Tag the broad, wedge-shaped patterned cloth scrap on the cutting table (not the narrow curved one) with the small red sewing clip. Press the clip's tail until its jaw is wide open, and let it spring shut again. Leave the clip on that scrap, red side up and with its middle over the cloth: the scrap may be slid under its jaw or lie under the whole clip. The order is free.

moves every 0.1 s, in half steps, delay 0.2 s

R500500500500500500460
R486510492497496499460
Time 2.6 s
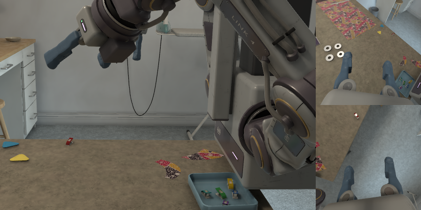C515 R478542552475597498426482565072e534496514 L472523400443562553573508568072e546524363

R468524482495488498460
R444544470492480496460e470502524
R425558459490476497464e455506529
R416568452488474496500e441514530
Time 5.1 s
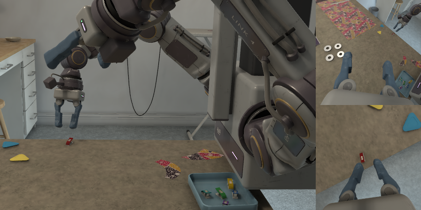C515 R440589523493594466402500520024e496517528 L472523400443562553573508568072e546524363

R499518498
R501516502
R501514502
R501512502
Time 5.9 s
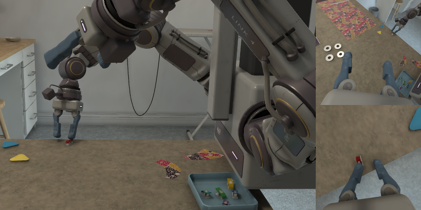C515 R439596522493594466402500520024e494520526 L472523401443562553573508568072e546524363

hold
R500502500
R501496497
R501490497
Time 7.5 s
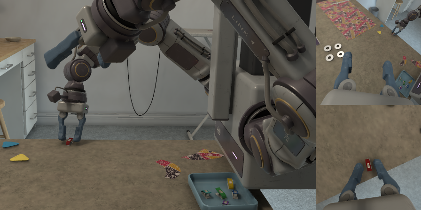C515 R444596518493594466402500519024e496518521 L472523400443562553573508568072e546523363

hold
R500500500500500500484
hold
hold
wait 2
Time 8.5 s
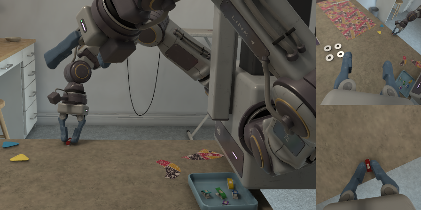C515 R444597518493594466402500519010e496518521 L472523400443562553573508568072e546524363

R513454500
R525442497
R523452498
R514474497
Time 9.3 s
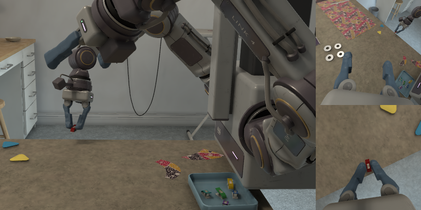C515 R447587518493594466402500519009e501512520 L472523400443562553573508568072e546524363

B495503497
B486508493
B476515487
B466520483
B458525478
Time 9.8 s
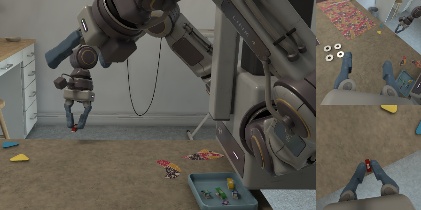C515 R449587518493594466402500520009e504512520 L473523400443562554573508568072e548523362

B451530475
B447533472
B444535470
B442536469
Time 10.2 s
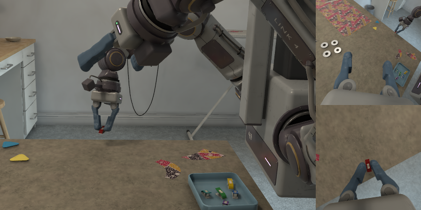C515 R469587516491594466403500526009e524512514 L486523397447562557577508563072e558523354

B442536469
R502500499 B444534471
B449532473
B455528476
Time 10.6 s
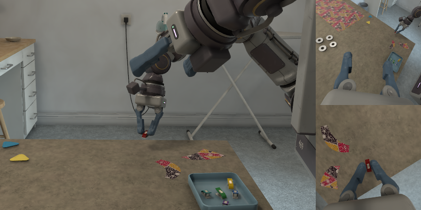C515 R499587510488594467406500534009e552512504 L505523390452563562583508556072e572523341

B462524479
B469518484
B479512489
B489506494
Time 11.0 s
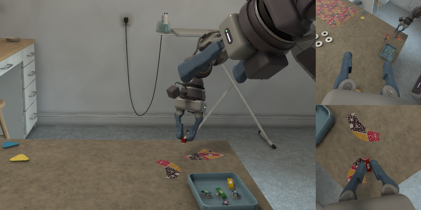C515 R522588503486594468409500541009e575512493 L519523383457563565586508550072e583523330

hold
hold
hold
hold
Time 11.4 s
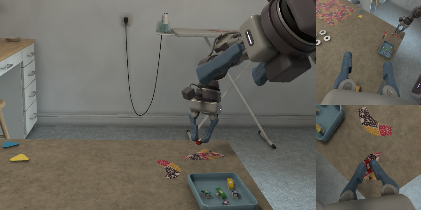C515 R529587501485594468410500543009e582512490 L523523381458562566587508548072e586524326

R503500501500502500500
R509500507500512500500
R520502514500526500500
R531510521500538500500
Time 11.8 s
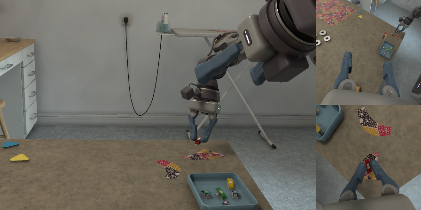C515 R529587501485594468410500543009e581512490 L523523381458562566587508548072e586524327

R536520523500544500500
R529528521500548500500
R521534516500548500500e512490487
R510532509500544500500e514488497
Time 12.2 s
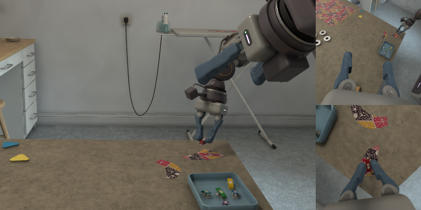C515 R533589504479594471419500559009e584510487 L523523381458562566587508548072e586524327

R504528505502536499500e515488505
R501520502502524499500
R500516500
R500512500
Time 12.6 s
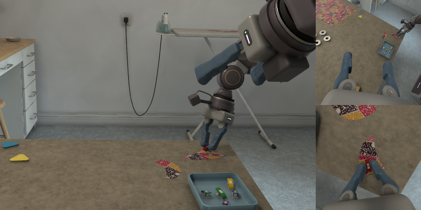C515 R535594506473593478437500578009e586508486 L523523381458562566587508548072e586524327

R500510500
R500504500500500500500
R500502500
hold
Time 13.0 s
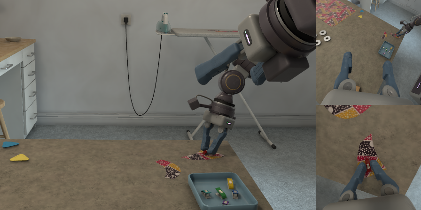C515 R535597506472594480441500581009e586508487 L523523381458562566587508548072e586524327

hold
R500500500500500500509
hold
hold
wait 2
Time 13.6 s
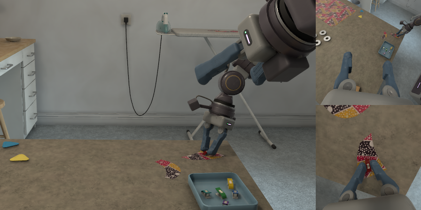C515 R535597506472594480441500581010e586508487 L523523381458562566587508548072e586524327

hold
R500494500500500500508
R500486500
R503468501500500500534
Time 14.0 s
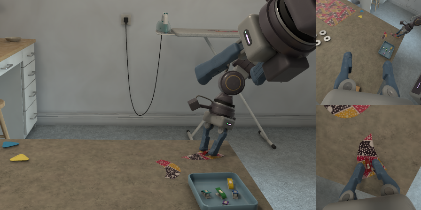C515 R535597506472594480441500581018e586508487 L523523381458562566587508548072e586524327

R506448504
R509428507
R512414510
R512414510
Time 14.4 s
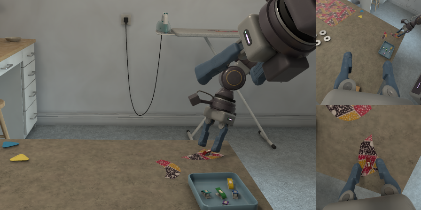C515 R536592506472594480441500581038e588506486 L523523381458562566587508548072e586524327

R512424508
R508444505
R505468502
hold
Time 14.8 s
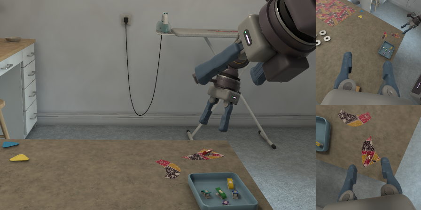C515 R538578508471594480441500581056e596501486 L523523381458562566587508548072e586524327

hold
hold
hold
hold
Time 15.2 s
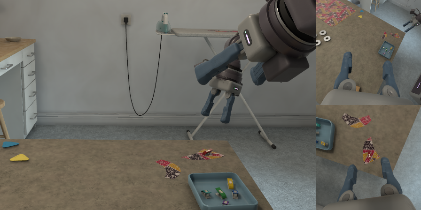C515 R538574508472594480441500581056e598500486 L523523381458562566587508548072e586524327

hold
hold
hold
hold
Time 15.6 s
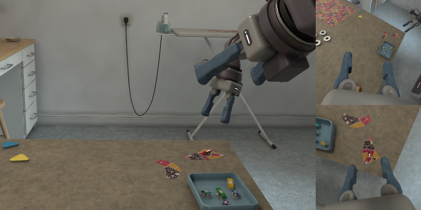C515 R538574508472594480441500581056e598500486 L523523381458562566587508548072e586524327

hold
hold
hold
hold
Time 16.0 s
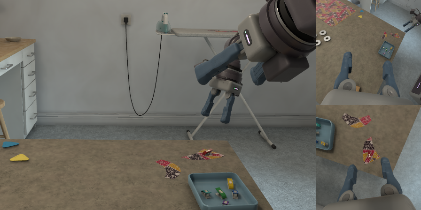C515 R538574508472594480441500581056e598500486 L523523381458562566587508548072e586524327

done
